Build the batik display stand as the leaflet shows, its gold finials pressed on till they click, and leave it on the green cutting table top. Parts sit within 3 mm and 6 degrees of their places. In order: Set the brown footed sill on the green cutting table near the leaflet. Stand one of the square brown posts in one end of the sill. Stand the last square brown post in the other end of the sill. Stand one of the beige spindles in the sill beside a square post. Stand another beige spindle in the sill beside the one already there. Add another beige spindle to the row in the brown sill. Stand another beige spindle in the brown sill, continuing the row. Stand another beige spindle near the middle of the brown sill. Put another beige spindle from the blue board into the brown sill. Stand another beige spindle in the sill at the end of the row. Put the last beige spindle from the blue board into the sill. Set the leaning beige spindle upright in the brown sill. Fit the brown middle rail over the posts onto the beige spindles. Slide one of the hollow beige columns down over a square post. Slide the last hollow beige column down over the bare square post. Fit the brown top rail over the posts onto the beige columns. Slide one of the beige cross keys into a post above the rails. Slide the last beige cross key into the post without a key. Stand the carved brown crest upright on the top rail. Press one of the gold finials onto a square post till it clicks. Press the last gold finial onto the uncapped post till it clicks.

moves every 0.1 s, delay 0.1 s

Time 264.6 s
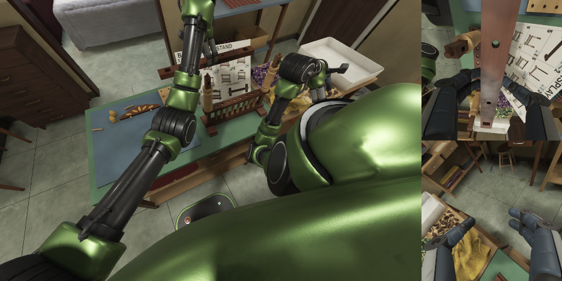C561 R609598352574565485460525412058t500462645i512537647m488537647e552644309 L496581382517598504459504591029t500523644i512477646m488477646e471584303 E474561

L518487494
hold
hold
hold
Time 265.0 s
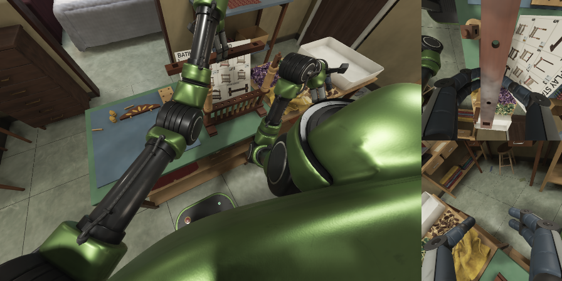C561 R609598352574565485460525412058t500462645i512537647m488537647e552644309 L503576381517598504459504591029t500523644i512477646m488477646e477578302 E474561

hold
L511499498
L523499498
L537499497
L545499497
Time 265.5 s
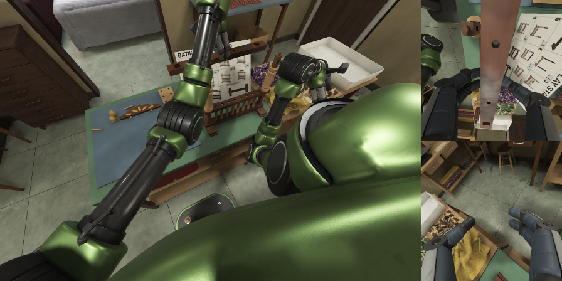C561 R609598352575565485460525412058t500462645i512537647m488537647e552644309 L506577381518598504459504591029t500523644i512477646m488477646e478577302 E474561

L549499496500499501500t500469486i500529488m500528488
L549500496
L544499496
L536499497
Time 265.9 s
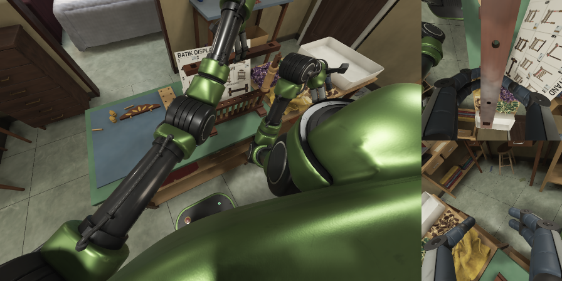C561 R609598352574565485460525412058t500462645i512537647m488537647e552644309 L521577381517599503458504591029t500523644i512477646m488477646e486570299 E474561

L522499497
L511499498
hold
hold
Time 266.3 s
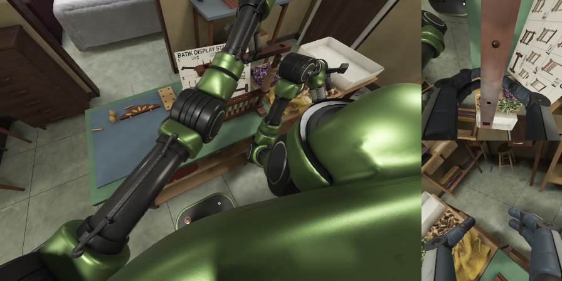C561 R609598352574565485460525412058t500462645i512537647m488537647e552644309 L530577381516599504458504591029t500523644i512477646m488477646e490564297 E474561

hold
hold
L499499497
L499501497501500500500
L499503497
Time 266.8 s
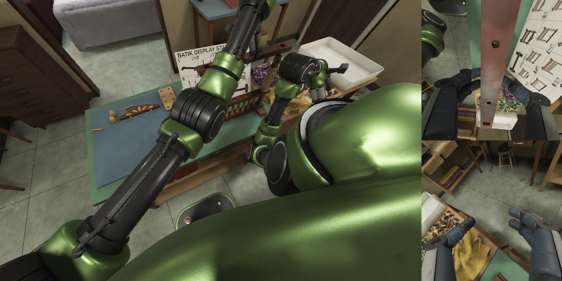C561 R609598352574565485460525412058t500462645i512537647m488537647e552644309 L531577381517599504458504591029t500523644i512477646m488477646e490564297 E474561

L499504497
L499505497
L499505498
L500506498
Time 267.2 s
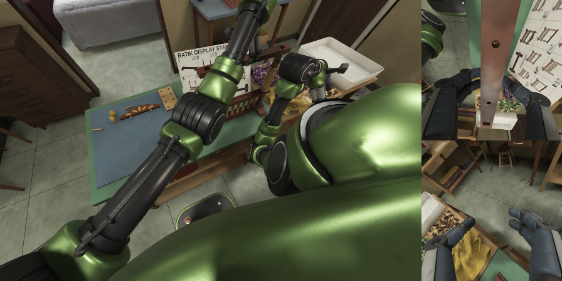C561 R609598352574565485460525412058t500462645i512537647m488537647e552644309 L530579380517599504458503591029t500523644i512477646m488477646e491566297 E474561

L500505498
L499505498
L499505498
L499506498
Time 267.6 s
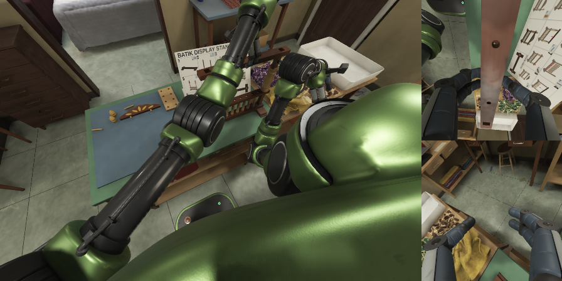C561 R609598352574565485460525412058t500462645i512537647m488537647e552644309 L531581380517599504458503591029t500523644i512477646m488477646e490568297 E474561

L499506498
L499505498
hold
hold
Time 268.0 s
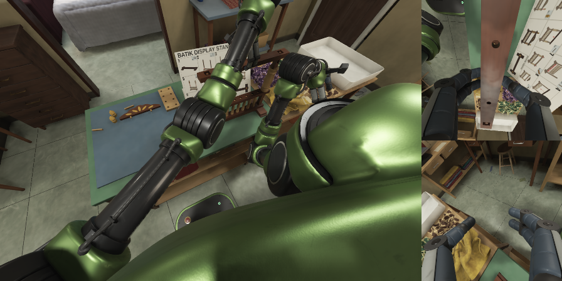C561 R609598352574565485460525412058t500462645i512537647m488537647e552644309 L531584380516599504458503591029t500523644i512477646m488477646e490570297 E474561

hold
L499508498
L499516498
L499524498
L499524498
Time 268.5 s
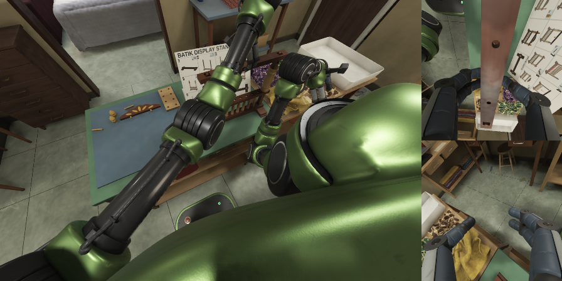C561 R609598352574565485460525412058t500462645i512537647m488537647e552644309 L530586380517599504458503591029t500523644i512477646m488477646e490572297 E474561

L499520498
L499516498
hold
hold
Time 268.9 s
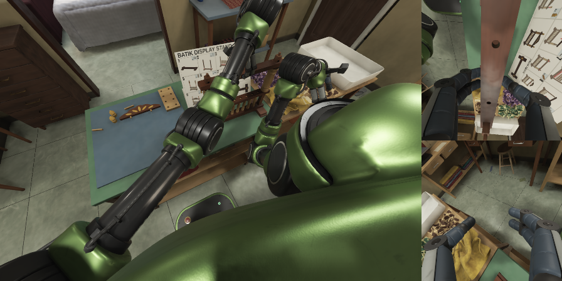C561 R609598352574565485460525412058t500462645i512537647m488537647e552644309 L530593380517599504458503591029t500523644i512477646m488477646e490578296 E474561

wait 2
Lt500484495i500515496m500515495
Lt500501500i500501500m500501500
L499497498t500501500i500499500m500499500
L499495498t500502500i500497500m500497500
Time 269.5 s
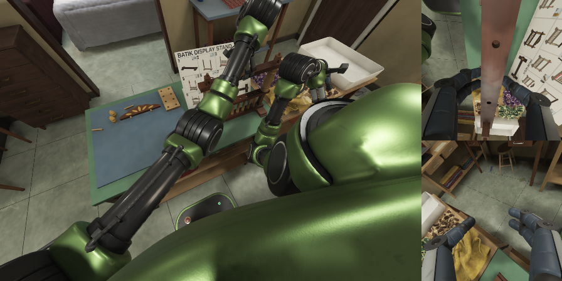C561 R609598352574565485460525412058t500462645i512537647m488537647e552644309 L530594380517599504458503591031t500525644i512476647m488476646e490579296 E474561

L497486497t500502500i500496500m500496500
L495476497500500499500t500508500i500491500m500492500
L493468497500497497500t500510501i500490500m500491500
L489466498499492494500i500493500
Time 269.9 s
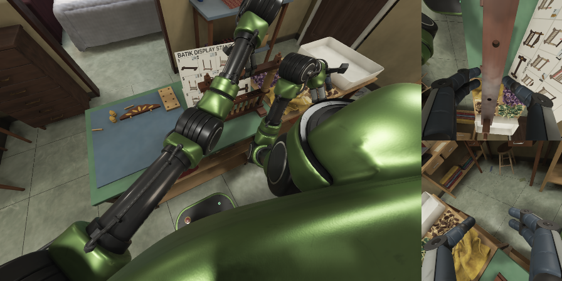C561 R609598352574565485460525412058t500462645i512537647m488537647e552644309 L530591380517598505458503591040t500529645i512471647m488471647e490577296 E474561

L480472503498482489500m500496500
L470483510496473485500
L458495517496465483500
L450504522496461482500
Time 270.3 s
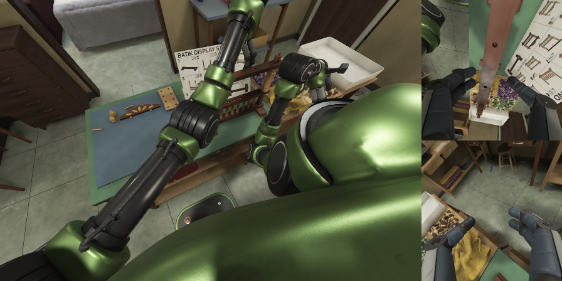C561 R609598352574565485460525412058t500462645i512537647m488537647e552644309 L525582381526596506445509583054t500536645i512465647m488465646e486573299 E474561

L444512524498459483500
L441518525500458483500
L440522525502458484500
L439524525504459483500
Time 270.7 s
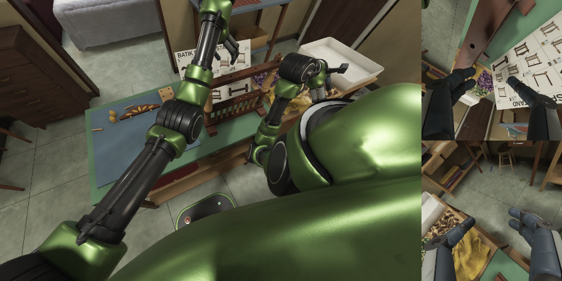C561 R609598352574565485460525412058t500462645i512537647m488537647e552644309 L509585389539590518418525551055t500536645i512465647m488465646e476578303 E474561

L439525524506459483500
L439526523507460483500
L440526521508460482500
L441525519508460482500
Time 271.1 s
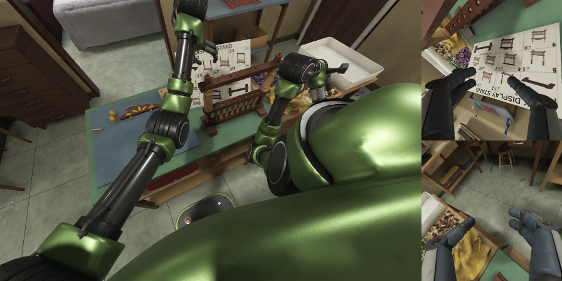C561 R609598352574565485460525412058t500462645i512537647m488537647e552644309 L489593398542580543409541511055t500536645i512465647m488465646e464590303 E474561

L443524516509460481500
L444523513508460481500
L446523510507460480500
L447521508507461479500
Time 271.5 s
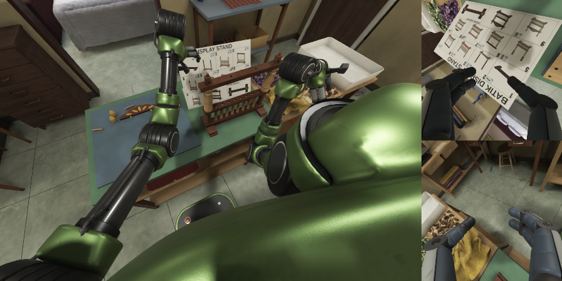C561 R609598352574565485460525412058t500462645i512537647m488537647e552644309 L470601405532567567423559478055t500536645i512465647m488465646e455601300 E474561

L449520505506461479500
L449519502505461479500
L450518499504460479500
L450518497504460479500
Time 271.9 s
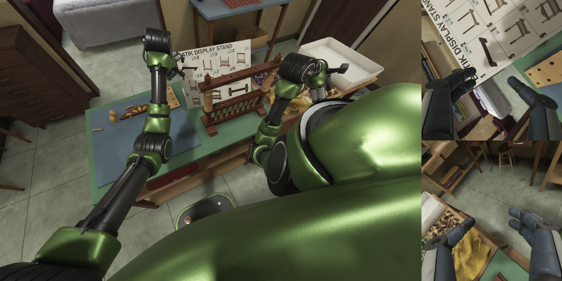C561 R609598352574565485460525412058t500462645i512537647m488537647e552644309 L453607408514556582454577455055t500536645i512465647m488465646e448609297 E474561

L450516494504460479500
L450516492503461478500
L450515489502461478500
L450515487501461478500
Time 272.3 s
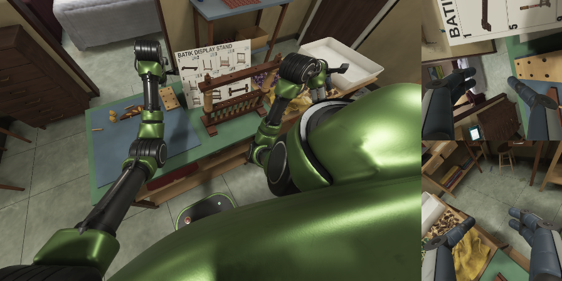C561 R609598352574565485460525412058t500462645i512537647m488537647e552644309 L436613407489552585497585447055t500536645i512465647m488465646e443613294 E474561

L450514484500460479500
L450513482499460479500
L450513479499460480500
L450513478499460480500
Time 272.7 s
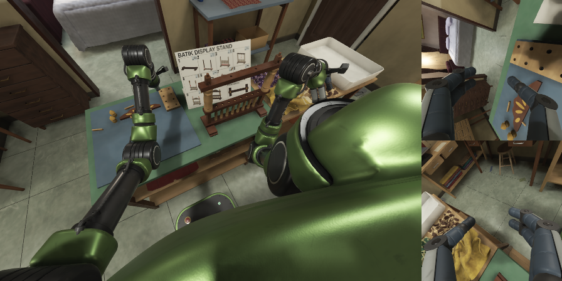C561 R609598352574565485460525412058t500462645i512537647m488537647e552644309 L419618402466557575539581456055t500536645i512465647m488465646e437615293 E474561

L450513477499459481500
L449513476499459481500
L449513474500459481500
L449512473501459482500
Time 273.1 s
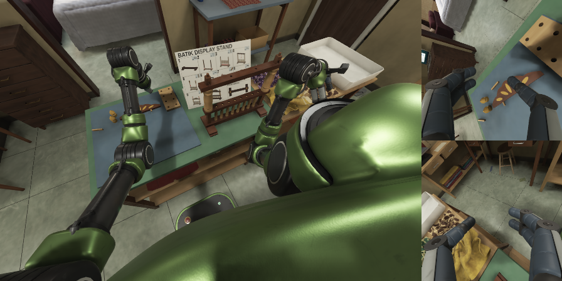C561 R609598352574565485460525412058t500462645i512537647m488537647e553644309 L403623395450567554571568481055t500536645i512465647m488465646e431615292 E474561

L448512472501459482500
L447512471501459483500
L447512470502458483500
L447512469503458484500
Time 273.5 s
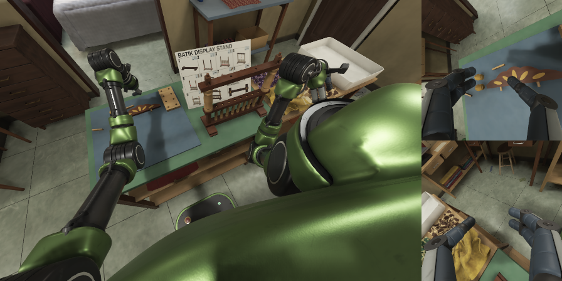C561 R610598352574565485460525412058t500462645i512537647m488537647e553644309 L386628385445578530584552518055t500536645i512465647m488465646e422614291 E474561

L447513468504458484500
L446513467505458485500
L445514466505458485500
L445514466505458485500
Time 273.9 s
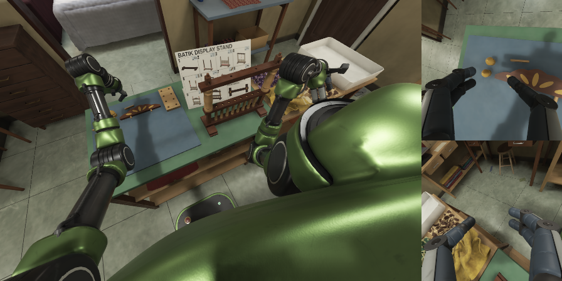C561 R610598352574565485460525412058t500462645i512537647m488537647e553644309 L369632375451587508573536558055t500536645i512465647m488465646e413614288 E474561

L446514465505458485500
L447515465506458485500
L450516466506459485500
L453518468507460484500
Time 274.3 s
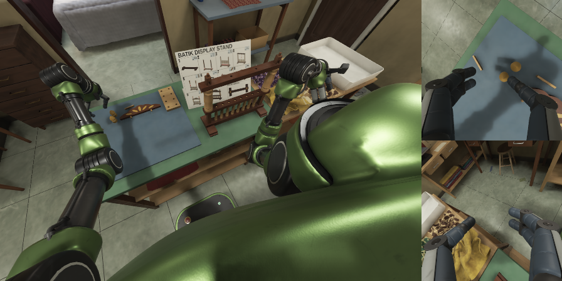C561 R610598352574565485460525412058t500462645i512537647m488537647e553644309 L352637364467594493542521588055t500536645i512465647m488465646e404614283 E474561

L460519473507461482500
L468521478507464481500
L480522485506473484500
L490522491504483489500
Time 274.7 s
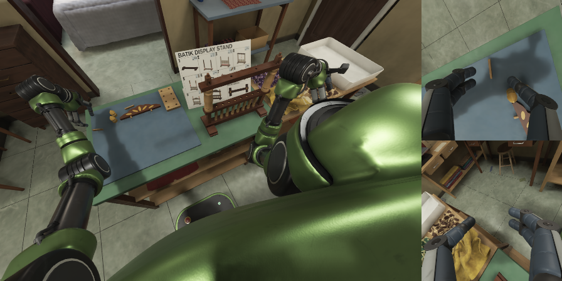C561 R610598352575565485460526412058t500462645i512537647m488537647e553644309 L339644354490599491502510600055t500536645i512465647m488465646e395614277 E474561

L497516495503491495500
L499509497501496498500
hold
hold
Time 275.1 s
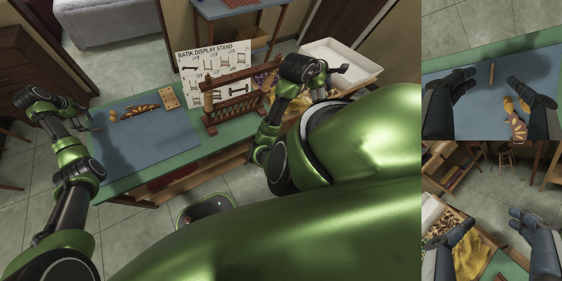C561 R610598352575565485461526412058t500462645i512537647m488537647e553644309 L336650352501600494487506599055t500536645i512465647m488465646e393615274 E474561

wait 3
L501499500
L502499500
hold
hold
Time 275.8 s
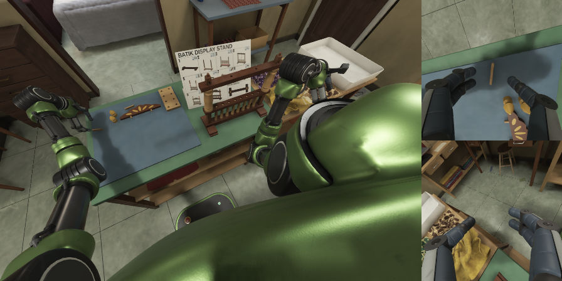C561 R610598352575565485461526412058t500462645i512537647m488537647e553644309 L336650352501600494487506599055t500536645i512465647m488465646e393615275 E474561

hold
L500505498t500496500i500504500m500504500
L500510498t500495500i500505500m500505500
L500517498t500495500i500505500m500505500
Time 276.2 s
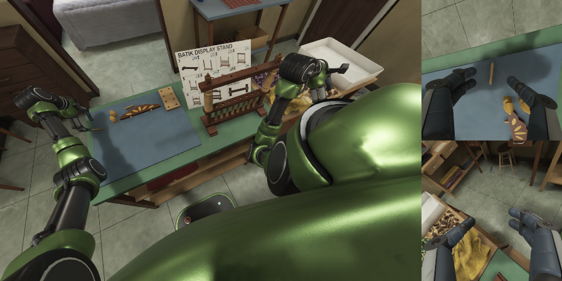C561 R610598352575565485460526412058t500462645i512537647m488537647e553644309 L336651352501600494487506599051t500535646i512466647m488466647e393615275 E474561

L500521498t500495500i500505500m500505500
L500522498t500495500i500505500m500505500
L500521498t500495500i500506500m500505500
L500515498t500495500i500505500m500505500
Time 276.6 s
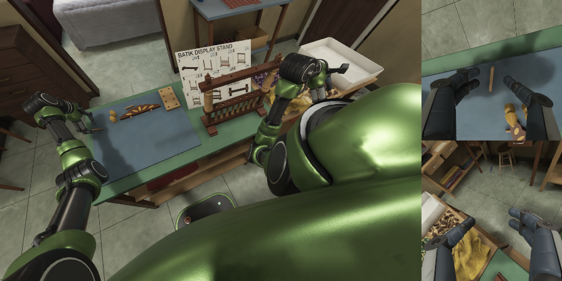C561 R610598352575565485460526412058t500462645i512537647m488537647e553644309 L336658352501600494487506599039t500529646i512472647m488472647e394616274 E474561

L500510498t500495500i500505500m500505500
L500505498t500495500i500506500m500505500
L501502499t500495500i500506500m500505500
Lt500495500i500506500m500505500
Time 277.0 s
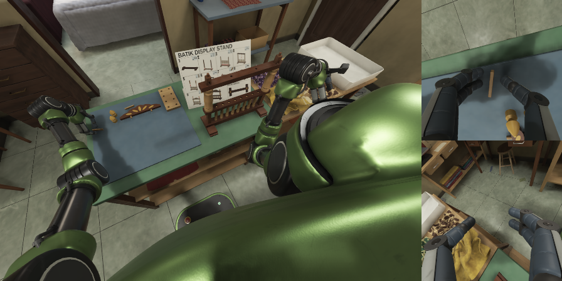C561 R610598352575565485460526412058t500462645i512537647m488537647e553644309 L336661352501600494487506599028t500523646i512479647m488478647e394617273 E474561

Lt500495500i500506500m500505500
L501501498500500500500t500494500i500506500m500505500
Lt500494500i500506500m500505500
Lt500494500i500506500m500505500
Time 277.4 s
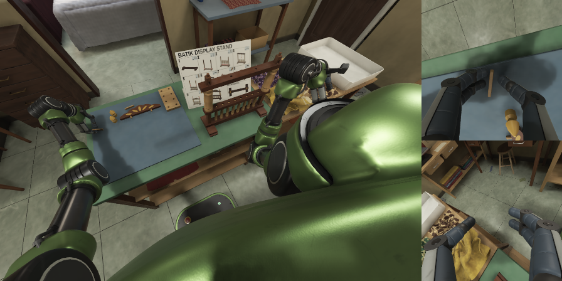C561 R610598352575565485460526412058t500462645i512537647m488537647e553644309 L336661352501600494487506599016t500518646i512486647m488484647e394618273 E474561

L500501498t500494500i500506500m500505500
Lt500494500i500506500m500505500
Lt500493499i500506499m500505500
Lt500493499m500505500
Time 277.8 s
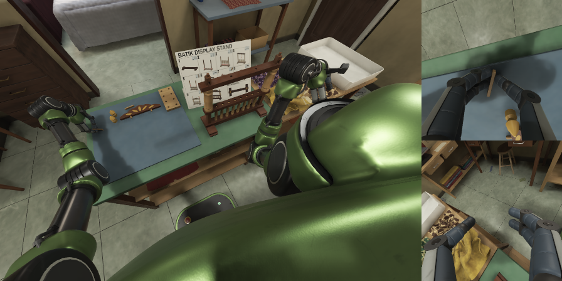C561 R610598352575565485460525412058t500462645i512537647m488537647e553644309 L336661352501600495487505599005t500513646i512492647m488489647e394618273 E474561

Lt500497498i500502499m500501499
Lt500491496i500507497m500506497
Lt500485493i500511495m500510495
Lt500483492i500513494m500512495
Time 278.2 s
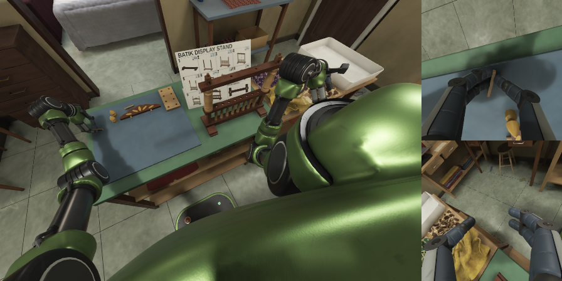C561 R610598352575565485460525412058t500462645i512537647m488537647e553644309 L336661352501600494487506599002t500511646i512493647m488491646e394618273 E474561

Li500513494m500512495
hold
hold
L500492499
L500486499
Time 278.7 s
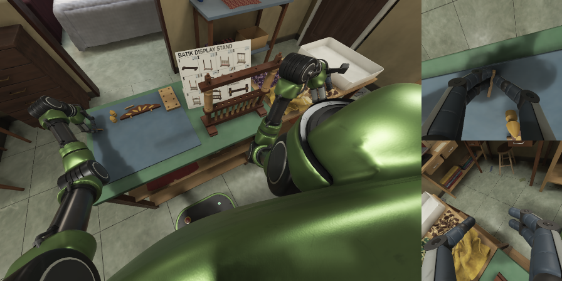C561 R610598352575565485460526412058t500462645i512537647m488537647e553644309 L336661352501600494487506599001t500510645i512493647m488491646e394618273 E474561

L500485499
L501490499
hold
hold
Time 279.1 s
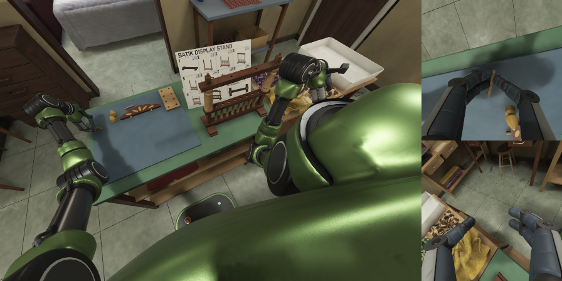C561 R610598352575565485460526412058t500462645i512537647m488537647e553644309 L336658352501600494487506599001t500510645i512493647m488491646e394617273 E474561

hold
B501501500
L500499499 B505508500
B513520500
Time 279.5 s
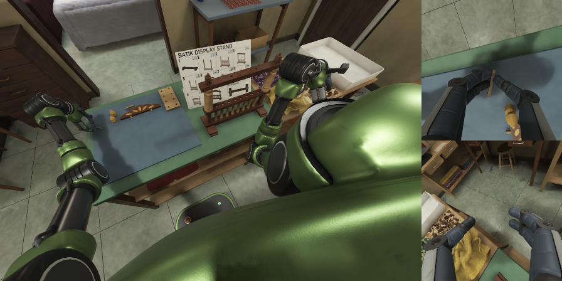C561 R610598352574565485460525412058t500462645i512537647m488537647e553644309 L336657352501600494487506599001t500510645i512493647m488491646e394617273 E474561

B522534501
B528543501
B530547501
B528543501
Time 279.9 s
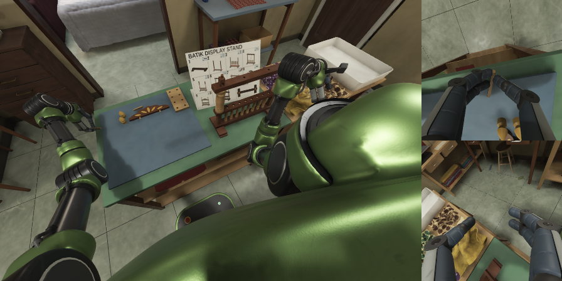C561 R609598353575565485461525412058t500462645i512537647m488537647e555643309 L336658352501600494487506599001t500510645i512493647m488491646e396617273 E474561

B522533501
B512518500
Lt500485493i500514493
hold
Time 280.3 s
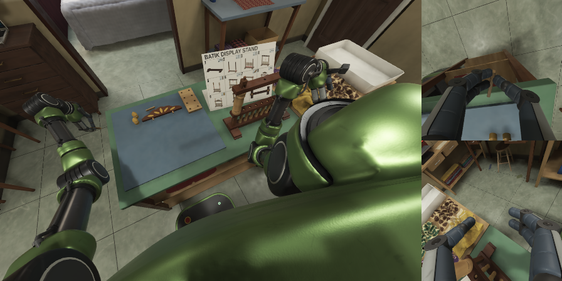C561 R611597352575565485461526412058t500462645i512537647m488537647e556644309 L338658352501600494487506599001t500510645i512493647m488491646e397617273 E474561

hold
hold
hold
hold
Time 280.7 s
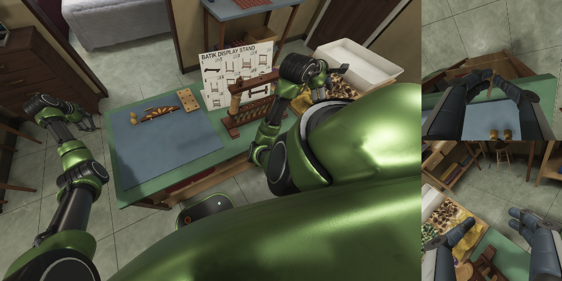C561 R609598352574565485460525412058t500462645i512537647m488537647e552644309 L336657352501600494487506599001t500510645i512494647m488491646e393617273 E474561

hold
hold
hold
hold
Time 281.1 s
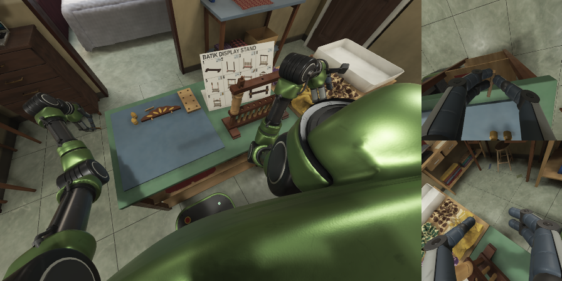C561 R610598352575565485461526412058t500462645i512537647m488537647e553644309 L336657352501600494487506599001t500510645i512494647m488491646e394617273 E474561

hold
hold
hold
L514493501499503500500
L529487503498506499500
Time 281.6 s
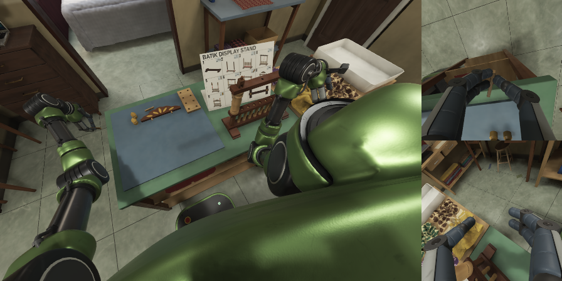C561 R610598352575565485461526412058t500462645i512537647m488537647e553644309 L336658352501600494487506599001t500510645i512494647m488491646e394617273 E474561

L549478506497510498500
L562472507497512498500
L572468508497514498500
L575466508496515498500
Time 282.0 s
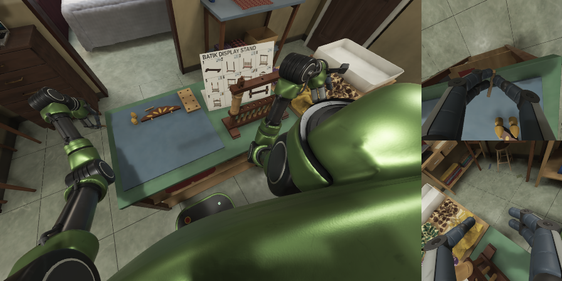C561 R610598352575565485460526412058t500462645i512537647m488537647e553644309 L349652354501600492496509600001t500510645i512494647m488491646e399620275 E474561

L577466508496516497500
L577465508496516497500
L577466508497516497500
L577466508498515498500
